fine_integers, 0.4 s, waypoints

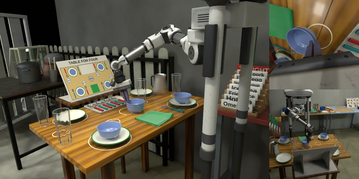R 704 56 814, -22 -13 -97, 83 50 -26, 5. Base. Camera -231 838 1216, 71 -65 -27, -68 -73 -5
70352,5580,81414,-14662,-26094,3400,539,0,0,0

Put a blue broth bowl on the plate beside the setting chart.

70405,5507,82235,-14657,-26099,3395,23,-1,8,4
